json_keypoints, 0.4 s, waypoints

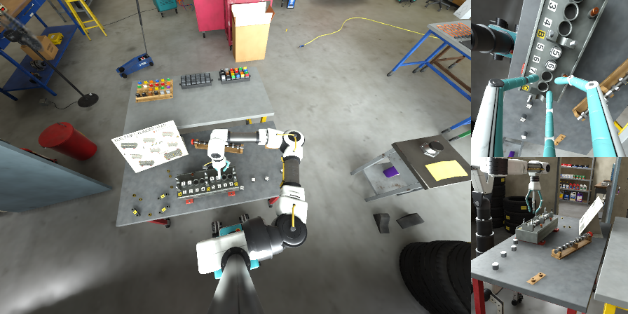R 430 -13 214, 1 0 -100, 98 -22 1, 36, tips 0 -33 200, 17 10 200, -18 10 199. Base. Camera 44 -19 1144, 45 -10 -89, -23 -97 0
{"arm": {"points": [428.8, -13.8, 334.2, 402.7, -7.0, 213.9, 457.8, -19.3, 214.5], "thumb": [0.0, -33.3, 199.6], "index": [17.1, 10.2, 199.6], "middle": [-17.8, 10.4, 199.1]}, "base": [0.0, 0.0, 0.000]}

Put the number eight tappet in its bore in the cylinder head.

{"arm": {"points": [404.0, -117.4, 363.0, 392.7, -94.9, 242.3, 423.6, -141.9, 243.8], "thumb": [0.0, -33.2, 199.7], "index": [17.7, 10.0, 199.7], "middle": [-18.3, 10.4, 198.7]}, "base": [0.0, 0.1, 0.000]}
